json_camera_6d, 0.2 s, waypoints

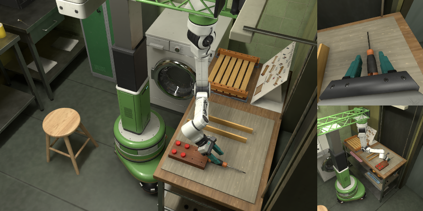R 315 272 1630, 69 67 26, -42 67 -62, 50. Base. Camera 2311, -1 -68 -73
{"arm": {"position": [0.315, 0.272, 1.630], "rotation": [0.593, -0.315, -0.741, -0.416, 0.668, -0.617], "gripper": 0.050}, "base": [0.000, 0.000, 0.000]}

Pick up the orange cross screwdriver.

{"arm": {"position": [0.315, 0.278, 1.637], "rotation": [0.593, -0.315, -0.741, -0.416, 0.668, -0.617], "gripper": 0.050}, "base": [0.000, 0.000, 0.000]}
